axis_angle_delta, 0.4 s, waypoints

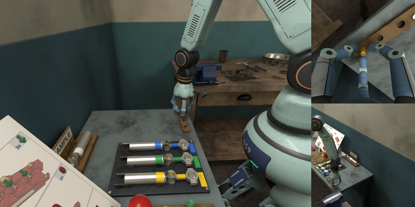R 275 -232 31, 1 0 -100, 93 38 0, 26, tips 0 -21 146, 18 11 147, -18 11 147. Base. Camera 422 414 432, -3 -88 -48, -100 4 -1

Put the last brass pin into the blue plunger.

position: 0.0 0.0 0.0; gripper: 0.9; thumb: 0.0 0.9 0.0; index: -0.8 -0.4 0.0; middle: 0.8 -0.5 0.0
base: -0.1 0.0 0.0
